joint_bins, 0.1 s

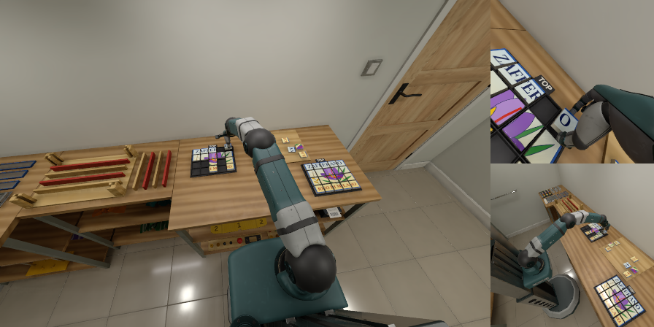R joints -12 67 55 27 4, 776 164 48, -13 2 -99, 98 14 -12, 25, tips 15 20 125, 15 74 125, 7 44 63. Torso joints 650. Base. Head -8 51. Camera 15 162 796, 62 -9 -78, -14 -99 0

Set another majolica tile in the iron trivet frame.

128 130 126 127 130 25 128 128 128 128 128 128 128 128 128 128 128 128 128 128 128
